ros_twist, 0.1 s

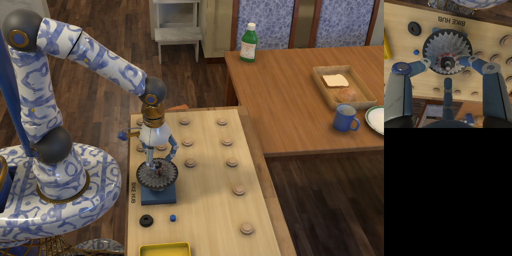R 350 -11 158, 0 0 -100, 37 93 0, 52, tips 0 -34 146, 29 17 146, -29 17 146. Base. Camera 353 -826 995, 9 75 -66, 99 -11 1

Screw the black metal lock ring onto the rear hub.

twist: {linear: {x: 0.002, y: 0.001, z: 0.013}, angular: {x: 0.00, y: 0.00, z: 0.00}}
gripper: {position: 0.052}
thumb: {thumb_x: 0.000, thumb_y: 0.000, thumb_z: 0.000}
index: {index_x: 0.000, index_y: 0.000, index_z: 0.000}
middle: {middle_x: 0.000, middle_y: 0.000, middle_z: 0.000}
cmd_vel: {linear: {x: 0.000, y: 0.000}, angular: {z: 0.00}}
